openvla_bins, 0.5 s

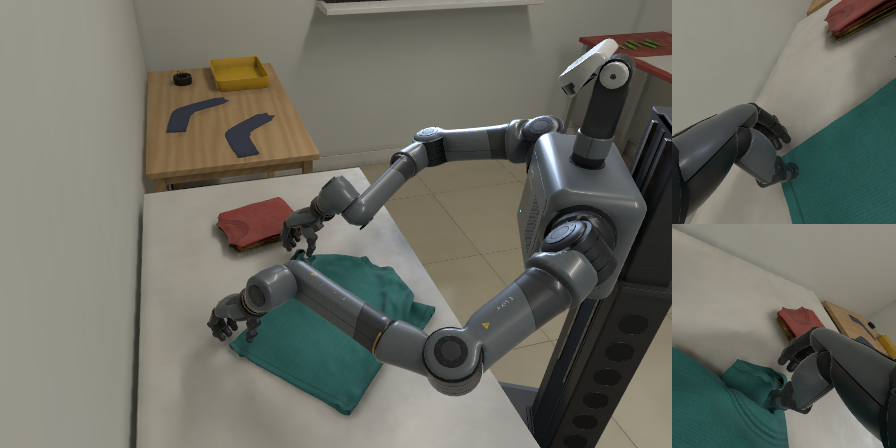R -94 63 1362, -1 81 59, -87 -30 40, 40, tips 17 19 124, 26 75 125, 6 75 125, -15 75 121. L -209 237 1142, -3 81 58, 86 32 -40, 32, tips 17 -23 124, 26 -71 125, 6 -71 125, -15 -71 121. Base. Camera 1671, 2 -81 -58

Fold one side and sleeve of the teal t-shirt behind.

128 136 133 128 127 129 107 128 128 128 128 128 128 128 128 128 128 128 128 131 132 129 128 128 128 84 128 128 128 128 128 128 128 128 128 128 128 128 128 128 128
